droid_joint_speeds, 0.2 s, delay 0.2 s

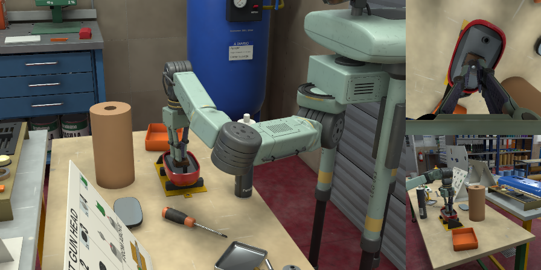R joints -38 96 73 121 75 102 160, 589 -157 95, 0 0 -100, 91 41 0, 15. Torso joints 620. Base. Camera 829 1077 690, -22 -89 -39, -97 24 1

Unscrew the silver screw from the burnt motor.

[0.00, 0.00, 0.00, 0.00, 0.00, 0.00, 0.00, 0.95, 0.000, 0.000, 0.000, 0.00]
